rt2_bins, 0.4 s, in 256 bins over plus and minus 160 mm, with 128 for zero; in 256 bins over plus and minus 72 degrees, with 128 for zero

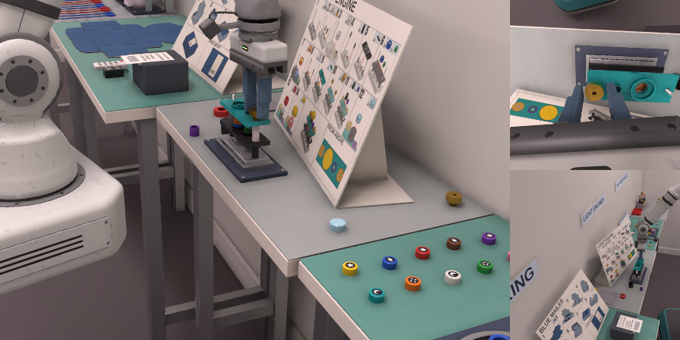R 455 -31 118, 0 0 -100, 13 99 0, 32. Base. Camera -191 -827 481, 57 70 -42, 78 -62 2

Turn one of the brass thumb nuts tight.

0 128 128 128 128 128 128 221 128 128 128
